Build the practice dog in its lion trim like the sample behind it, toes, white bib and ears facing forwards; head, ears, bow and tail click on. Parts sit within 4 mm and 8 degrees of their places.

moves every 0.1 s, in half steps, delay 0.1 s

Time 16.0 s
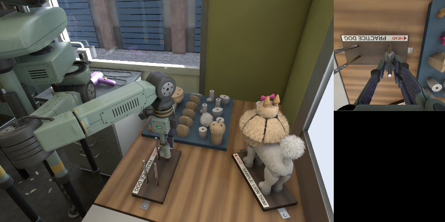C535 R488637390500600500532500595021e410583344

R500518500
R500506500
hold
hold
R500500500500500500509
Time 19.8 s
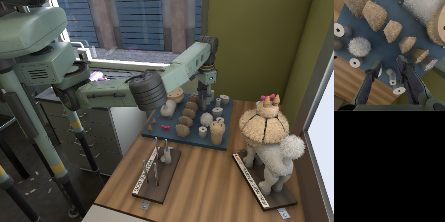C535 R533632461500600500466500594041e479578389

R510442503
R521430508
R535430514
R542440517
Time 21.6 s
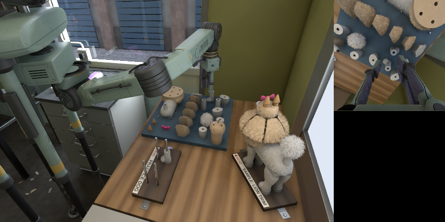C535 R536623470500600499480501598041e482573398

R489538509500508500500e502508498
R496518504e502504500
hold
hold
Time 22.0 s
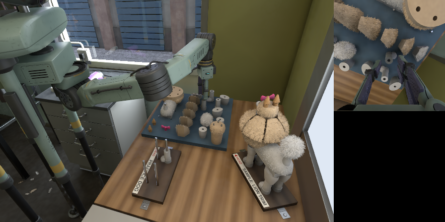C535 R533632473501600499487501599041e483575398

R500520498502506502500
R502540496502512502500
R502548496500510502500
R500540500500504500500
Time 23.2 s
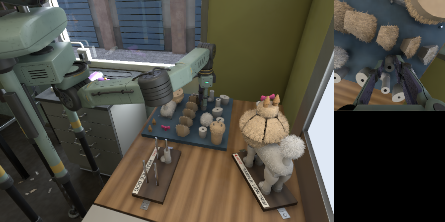C535 R533642472500600500494500600025e484580397

hold
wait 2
R500480500
R500454498
R495426493
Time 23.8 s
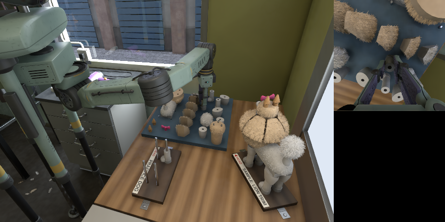C535 R533641472500600500494500600021e484579397

R488414483500502500500
R473424459500506500500
R455444432500510500500
R443466415500512502500
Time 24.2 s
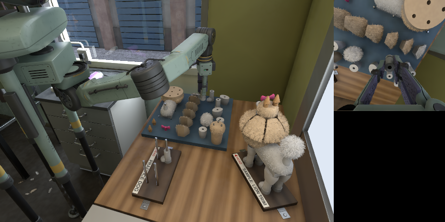C535 R530624468500600500496500600021e479571393

R440480411500514502500
R438486408500514502500
R438488410500512502500
R440488411500512502500
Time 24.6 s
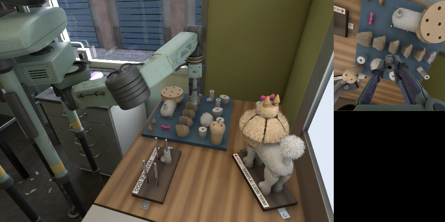C535 R517618449500600500505499600021e465568376

R438486408500512502500
R436486406500512502500e407496437
R438486408500512502500
R440486411500514502500
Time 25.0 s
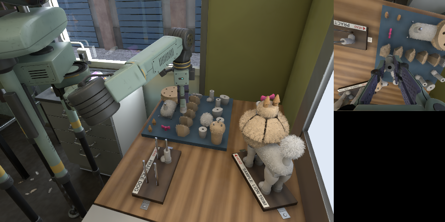C535 R504615430501600501514499599021e446567361

R440486409500514502500
R438486408500512502500
R440488413500512502500
R443490417498512502500
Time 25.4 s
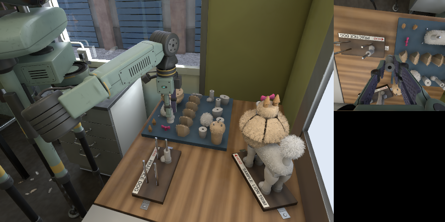C535 R491612410501600501523499597021e425570350

R448492424498510502500e413510484
R466506448500508500500e434496496
R483520472e453484503
R493518489e477484505
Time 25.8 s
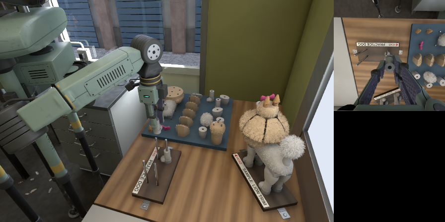C535 R480611395501600501531499595021e406572347

hold
hold
hold
R500506498500500502500
R500512498
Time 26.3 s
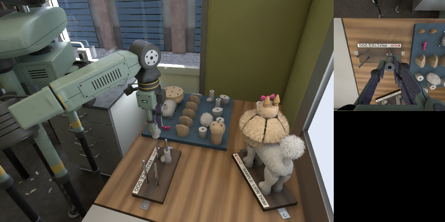C535 R479613393500600500531500595021e403570347

R500516498
R500514500
hold
hold
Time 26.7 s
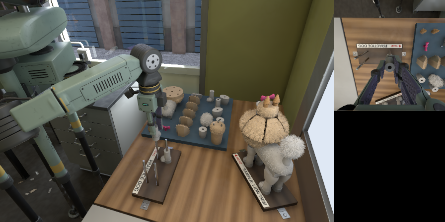C535 R479616393499600500531500595021e403572347

hold
R500520500
R500542500
R500564500
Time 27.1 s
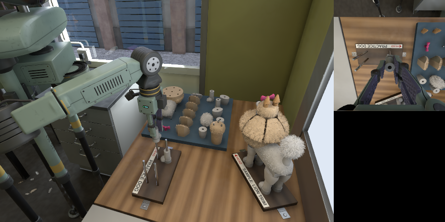C535 R479619393499600500531500595021e403573347

R500578500
R498580500
R498576500e497528494
R500558500e496518496
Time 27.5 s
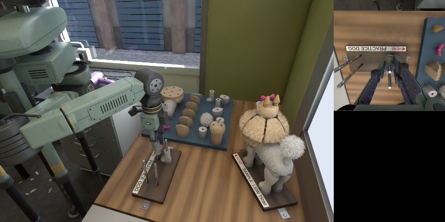C535 R479636393499600500531500595021e403580345

R500538500e500514498
R500522500e500510498
Re500510498
hold
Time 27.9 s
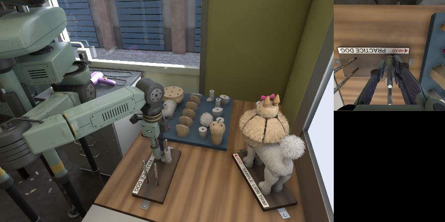C535 R479642393500600500531500595021e403583344

hold
R500500500
hold
hold
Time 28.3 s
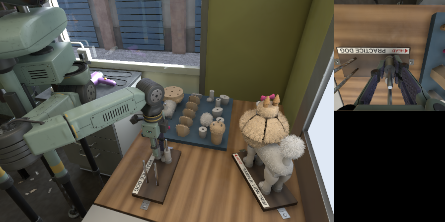C535 R479642393500600500531500595021e403584344

hold
R500500500500500500509
hold
hold
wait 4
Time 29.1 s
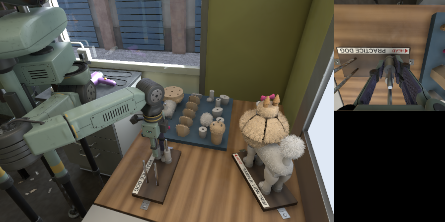C535 R479642393500600500531500595029e403584344

hold
R500482500
R500462500
R500434498
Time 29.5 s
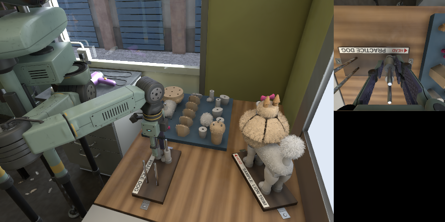C535 R479639393500600500531500595030e403583344

R502414500
R509406513500502500500
R517414528500506500511
R534448552500510502500
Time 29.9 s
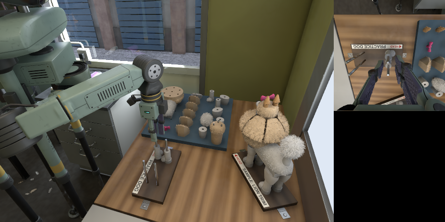C535 R480621395500600500532500595030e404575346

R552480574500514502500e583448528
R558504587500516500500e597462531
R558512587500516498500e608500526
R560514587500516498500e609508531
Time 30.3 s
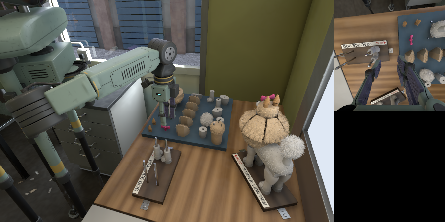C535 R491617411499600500542501591041e420565351

R560516587500516500500e604500542
R558514589500518498500e604514544
R558514587500518498500e599520548
R558516587500516498500e588502558
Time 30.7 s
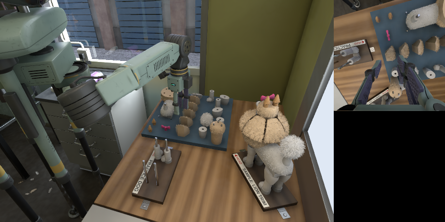C535 R504620430499600499553501585041e444567359

R558516587500516498500
R558516589500516498500
R560516587502516498500
R561514585502516498500
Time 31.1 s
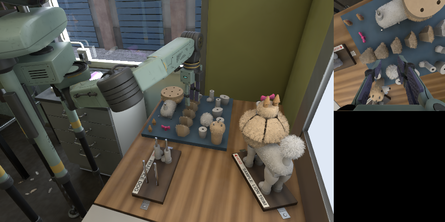C535 R517623449499600499563501578041e463567374

R560514587500516498500
R560516589500516498500
R558516587500516498500
R559514585500518498500
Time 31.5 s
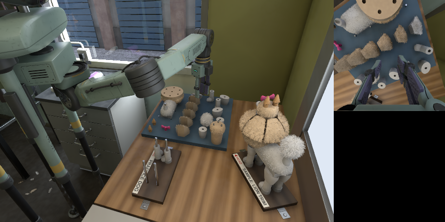C535 R530626468498600499572502569041e477568392

R560514587500518496500
R559516583500516496500
R554516577500514498500
R538520555500510498500
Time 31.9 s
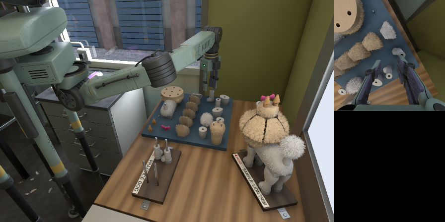C535 R542629486499600499580501560041e487572412

R523524531500506498500
R511516509
R504506502
hold
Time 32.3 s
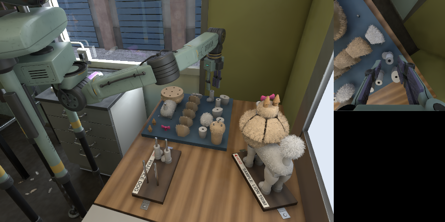C535 R546633492499600499582501557041e490575423

hold
R500502498500512498500
R500502498500524498500
R500502500500534500500
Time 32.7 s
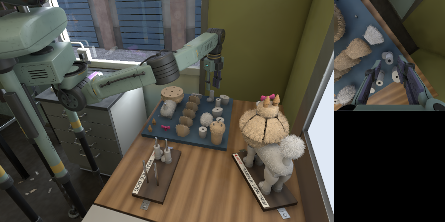C535 R546633492500600499586500552041e490575422

R500502502502540500500
R500502500502542500500
R500502498500542500500
R500504500500542500500
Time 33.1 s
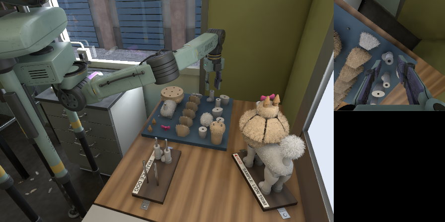C535 R546634492500600500597500524041e489574422

R500504502500542500500
R500504500500542500500
R500504500500542498500
R500504500500542498500
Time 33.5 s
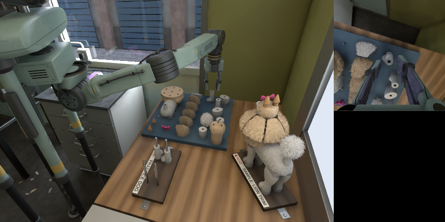C535 R546634492500600500600500492041e489574422

R500502500500542500500
R500502500500542500500
R500502500500542500500
R500504500500542500500
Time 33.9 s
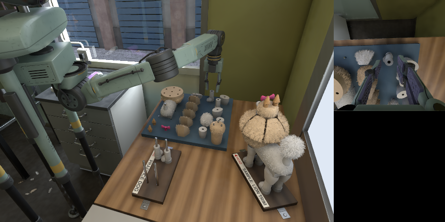C535 R546635492500600500592500461041e489573422

R500504500500542500500
R500504500500542500500
R500502500500542498500e496488502
R500502500500542498500
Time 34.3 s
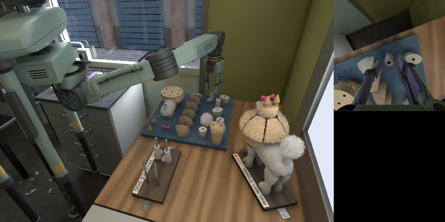C535 R546636492500600499575499434041e489572423

R500504500500542500500
R500510500502536500500
R500514500502528500500
R500524498500516500500
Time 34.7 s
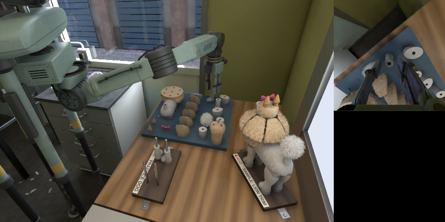C535 R546637492500600500553500415041e488570423

R502532500500504500478
R500522500500500500500
R500508500
hold
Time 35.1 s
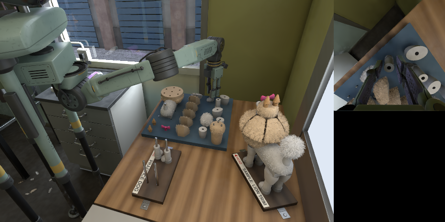C535 R546642492500600500549500413032e489572423

hold
hold
hold
R500500500500500500497
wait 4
R498482498
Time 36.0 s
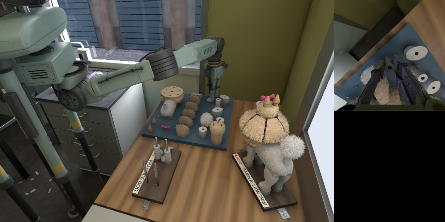C535 R546642492500600500550499413021e489572423

R495462491500496500500
R483448470500484500500e490486463
R470448444500470500500e488500428
R463460423500462500500e482506409
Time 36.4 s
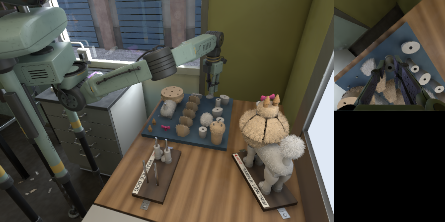C535 R544634488501600500557499418021e487570419

R458472413500456502500e473500404
R454478410500452502500
R452478410498452502500
R450480406498452502500
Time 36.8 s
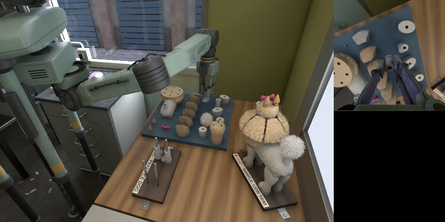C535 R534627469501600500581499441021e481569399

R452480408500454502500
R452480408500452502500
R452478408500452504500
R454480408498452504500
